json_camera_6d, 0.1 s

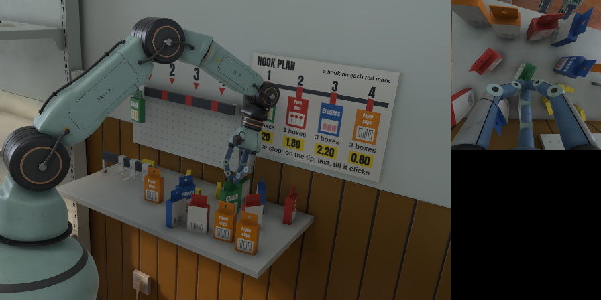R 25 80 1273, -31 94 12, -61 -29 73, 0, tips 0 -8 146, 6 4 146, -6 4 146. Base. Camera 626, 6 -94 -34
{"arm": {"position": [0.025, 0.080, 1.273], "rotation": [-0.726, -0.151, -0.671, -0.615, -0.295, 0.732], "gripper": 0.000, "thumb": [0.000, -0.008, 0.146], "index": [0.006, 0.004, 0.146], "middle": [-0.006, 0.004, 0.146]}, "base": [0.000, 0.000, 0.000]}

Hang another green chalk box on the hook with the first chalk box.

{"arm": {"position": [0.003, 0.046, 1.290], "rotation": [-0.793, -0.122, -0.597, -0.539, -0.316, 0.780], "gripper": 0.000, "thumb": [0.000, 0.003, 0.140], "index": [-0.006, -0.004, 0.138], "middle": [0.005, -0.003, 0.139]}, "base": [0.000, 0.000, 0.000]}
